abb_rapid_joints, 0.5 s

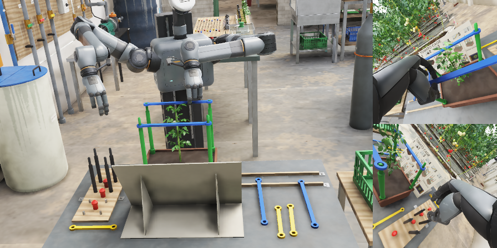R joints 30 131 -28 121 122 -43 8, 496 -410 345, -2 1 -100, 99 17 -2, 29, tips 17 24 123, 26 70 125, 6 70 124, -13 40 67. L joints 94 44 -73 117 60 -85 92, 538 -67 330, 6 -5 -100, -100 6 -6, 2, tips 17 -32 107, 25 -57 109, 6 -45 63, -14 -43 57. Torso joints 545. Base. Camera 2014 -355 910, -90 16 -40, 21 97 -8
T_ROB_R: MoveAbsJ [30.4,130.8,-28.4,120.6,122.3,-42.6,7.7], vmax, fine, tool0;
T_ROB_R: g_MoveTo 29.3;
T_ROB_R: Set_thumb [17.2,23.9,123.2];
T_ROB_R: Set_index [25.6,69.6,125.0];
T_ROB_R: Set_middle [5.6,69.8,124.3];
T_ROB_R: Set_ring [-13.1,40.0,66.6];
T_ROB_L: MoveAbsJ [93.6,44.2,-73.2,117.3,60.2,-85.3,92.2], vmax, fine, tool0;
T_ROB_L: g_MoveTo 2.0;
T_ROB_L: Set_thumb [16.7,-32.3,107.0];
T_ROB_L: Set_index [24.8,-56.9,108.8];
T_ROB_L: Set_middle [5.6,-44.6,63.0];
T_ROB_L: Set_ring [-13.5,-42.7,56.6];
Set_torso [544.9];
Set_base [0.0,0.0,0.0];

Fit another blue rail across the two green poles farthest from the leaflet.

T_ROB_R: g_MoveTo 29.7;
T_ROB_R: Set_thumb [17.2,23.1,123.3];
T_ROB_R: Set_index [25.5,69.9,124.6];
T_ROB_R: Set_ring [-13.2,40.2,66.4];
T_ROB_L: MoveAbsJ [92.4,44.0,-74.1,117.7,58.5,-84.6,92.8], vmax, fine, tool0;
T_ROB_L: g_MoveTo 0.0;
T_ROB_L: Set_thumb [19.0,-44.8,101.5];
T_ROB_L: Set_index [23.8,-44.8,101.2];
T_ROB_L: Set_middle [5.6,-44.7,63.1];
T_ROB_L: Set_ring [-13.4,-42.7,56.5];
Set_base [-0.1,0.0,0.0];
